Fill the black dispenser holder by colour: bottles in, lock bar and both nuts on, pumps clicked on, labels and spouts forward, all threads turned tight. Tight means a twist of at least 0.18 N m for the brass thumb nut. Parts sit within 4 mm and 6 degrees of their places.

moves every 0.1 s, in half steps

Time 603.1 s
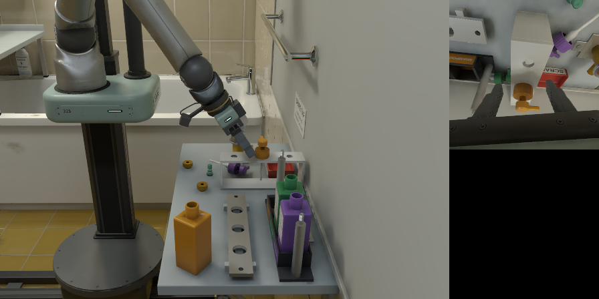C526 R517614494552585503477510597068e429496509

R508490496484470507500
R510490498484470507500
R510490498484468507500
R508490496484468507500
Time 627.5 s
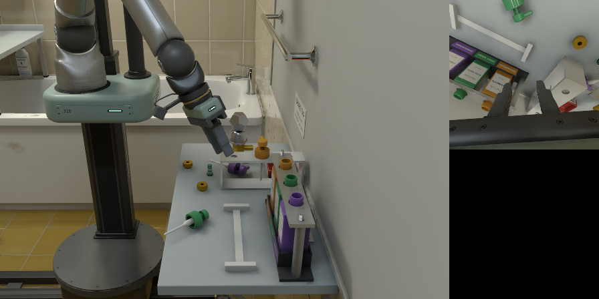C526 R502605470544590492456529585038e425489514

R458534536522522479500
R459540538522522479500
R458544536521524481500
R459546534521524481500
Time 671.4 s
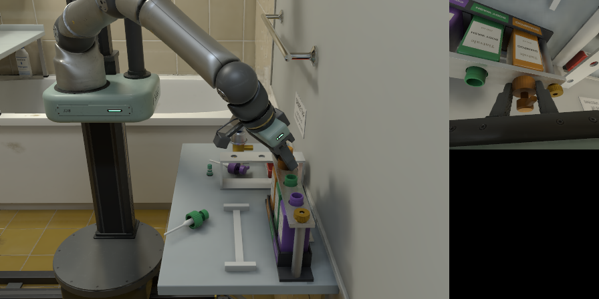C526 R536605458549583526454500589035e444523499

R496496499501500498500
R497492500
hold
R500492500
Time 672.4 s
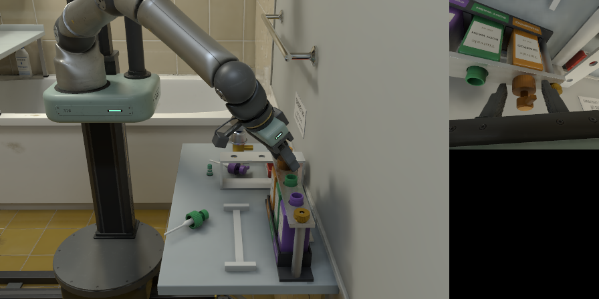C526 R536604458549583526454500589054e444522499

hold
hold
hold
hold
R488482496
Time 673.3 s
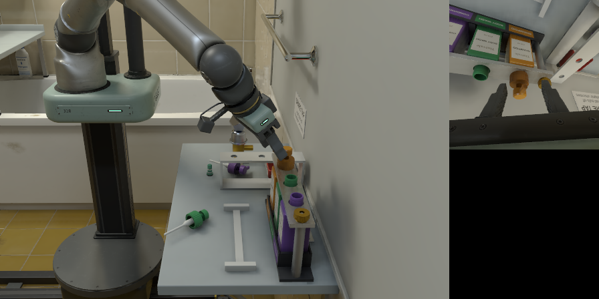C526 R527596458548584524458498591054e438512501

R424474549501528518500
R426478556502530520500
R432480558502530520500
R442482561502530520500
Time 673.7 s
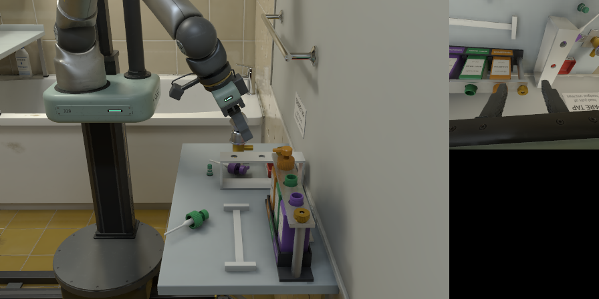C526 R511590470540590515480493598054e430491514

R454482563502528520492e501442575
R464484563504530521500e506452575
R473486565502530523500
R483494566501530521500
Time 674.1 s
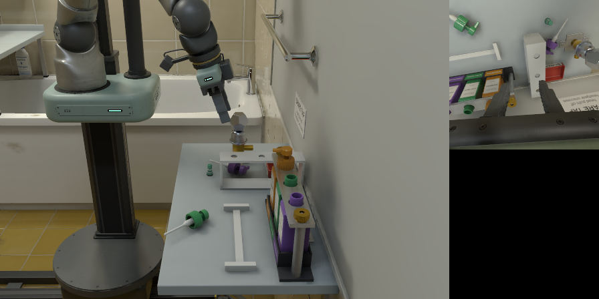C526 R503587482531595509502490600046e430480530

R493504566502530520500
R502522561502530520500
R514540555502528520500
R529558550502528520500
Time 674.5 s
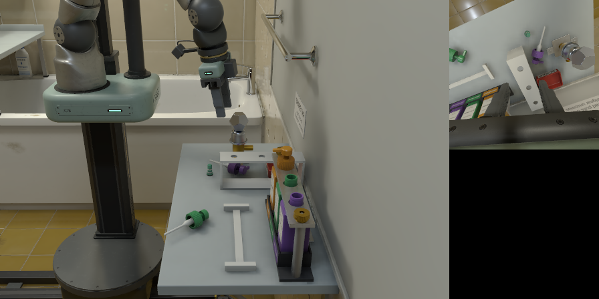C526 R502590496518598504526491596046e436479540

R537572543501528518500
R541580541502526517500
R544582541502526517500
R538578533499524517500
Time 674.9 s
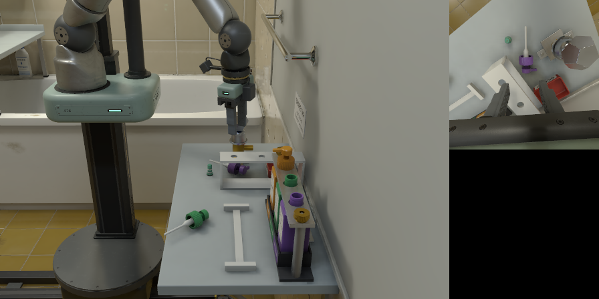C526 R510606506504600503546495589046e453490543

R529572528498518519500
R510560516494508523500
R495550503490500528500e558558534
R486540499487496528500e549552535
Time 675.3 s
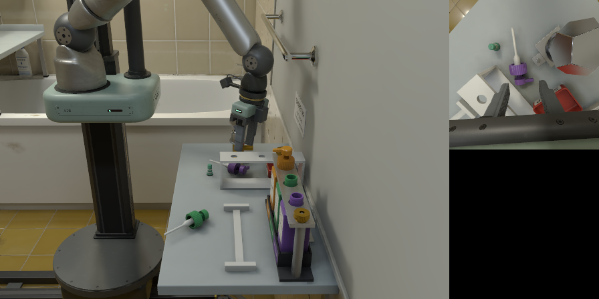C526 R514622510485599499554510583046e467503548

R483532496489496527500
R489518494492496517500
R497506497
R497500500500500500500
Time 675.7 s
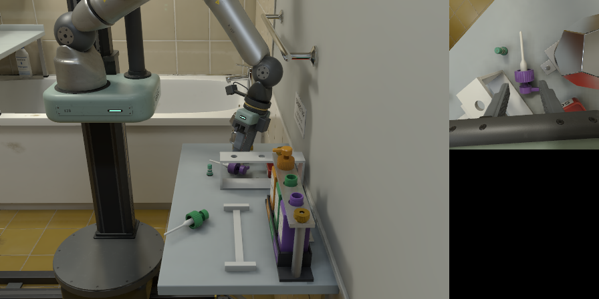C526 R512627510472596492550522584046e472509552

hold
R500502500
R497514500
R493526499
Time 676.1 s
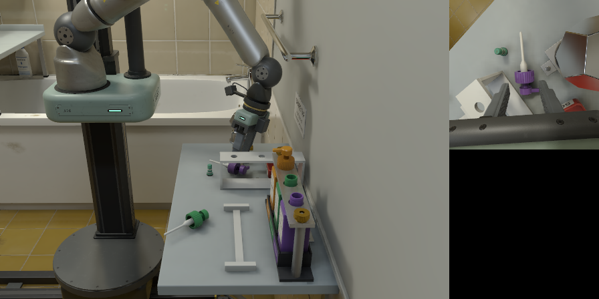C526 R511628510472596492550521584046e473510552

R491532498
R491532498
R491530498
R494524498
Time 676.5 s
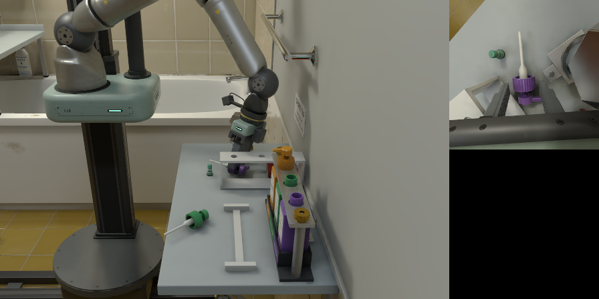C526 R509635509472596492550521584046e474513550

R496514499
hold
hold
R502498501500500500483
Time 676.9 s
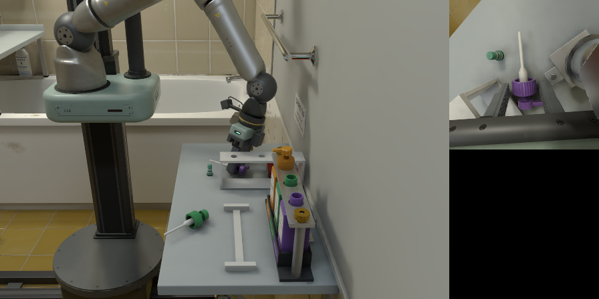C526 R509636509472596492550521584046e475514550

hold
R500500500
hold
hold
R500500500500500500493
R500500500500500500504
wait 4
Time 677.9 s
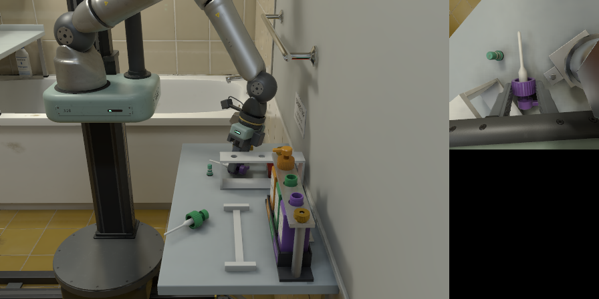C526 R509636509472596492550521584035e475514550

R512488504498510499500
R522474508498518496500
R526466509499518486500
R523466506499514479500
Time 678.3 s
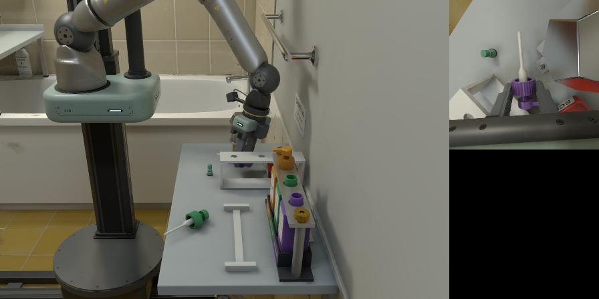C526 R513631511479598494561518577035e473511551

R520462504499508473500
R517458501497502469500
R512444492495496468500
R508432478491492470500
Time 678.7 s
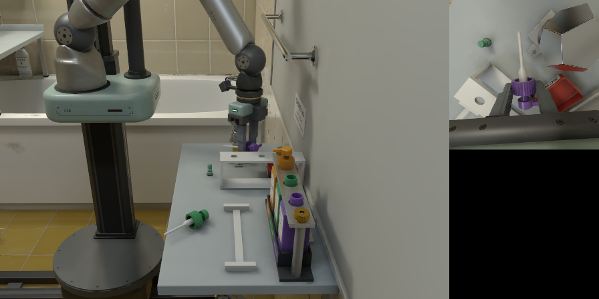C526 R517620510502600491564506577035e464499551

R507430459490488471500
R507432444490488471500
R506426435491488472500
R505414440492488475500
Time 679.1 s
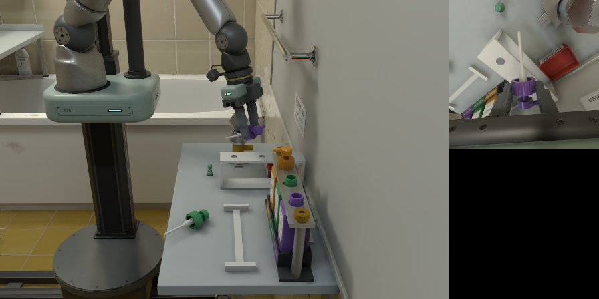C526 R518606499522597486558499581035e451487545

R504408441492490478500
R502410440492490478500
R502408440492490478500
R502408440492490478500
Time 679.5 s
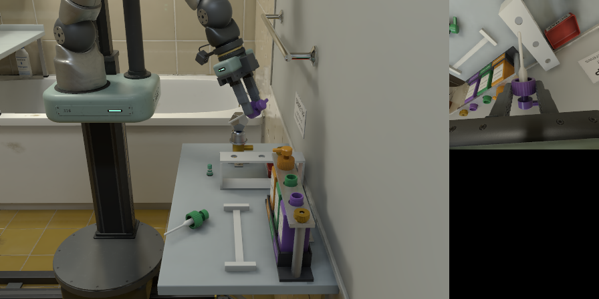C526 R519585486539590482551495586035e437479540

R505410440492490478500e447482480
R506412435492488475500e452488477
R511420429490488474500e452498461
R517432419490488471500e455510441
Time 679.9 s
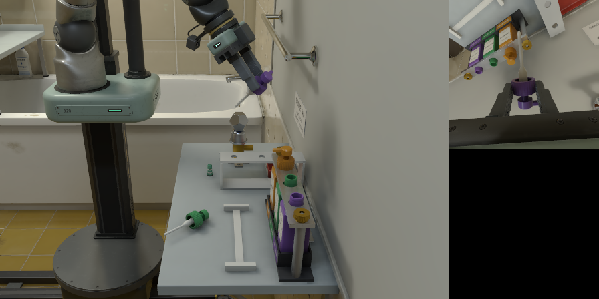C526 R521564469558579481541492591035e425477533

R525450409490486468500
R530462403488484467500
R531478401488484467500
R531492404488484467500
